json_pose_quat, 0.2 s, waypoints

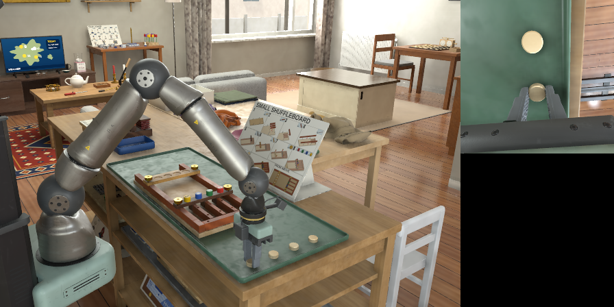R 329 -403 24, -1 0 -100, -30 -95 0, 26. Base. Camera -511 -1002 693, 73 59 -34, 63 -78 0
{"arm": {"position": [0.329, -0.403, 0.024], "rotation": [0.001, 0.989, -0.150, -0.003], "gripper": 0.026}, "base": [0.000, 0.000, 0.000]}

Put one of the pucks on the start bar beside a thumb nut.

{"arm": {"position": [0.347, -0.372, 0.088], "rotation": [0.000, 0.988, -0.152, -0.001], "gripper": 0.000}}
